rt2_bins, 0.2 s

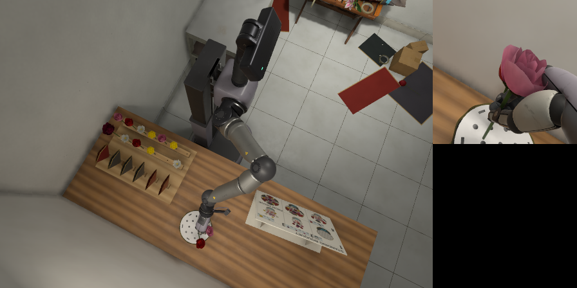R 197 -609 203, 28 -21 -94, -13 -97 18, 0, tips 12 35 105, 17 43 105, 3 45 105, -11 39 102. Base. Camera 176 -488 1427, -10 21 -97, 90 44 1

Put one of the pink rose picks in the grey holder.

0 128 128 128 128 128 128 255 128 128 128 128 128 128 128 128 128 128 128 128 128 128 128
